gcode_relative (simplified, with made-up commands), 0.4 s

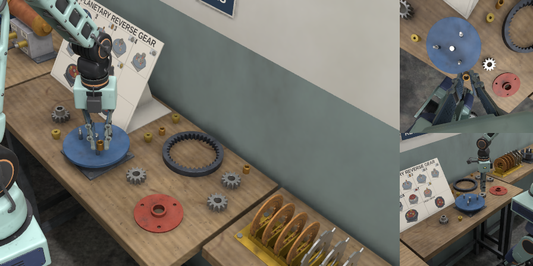R 334 159 124, 0 0 -100, 86 -52 0, 19. Base. Camera -28 -714 934, 48 61 -64, 82 -57 7

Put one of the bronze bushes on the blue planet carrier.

G91 G1 X5.7 Y31.8 Z-4.4 A0.1 B-0.1 C-8.8 S9.7
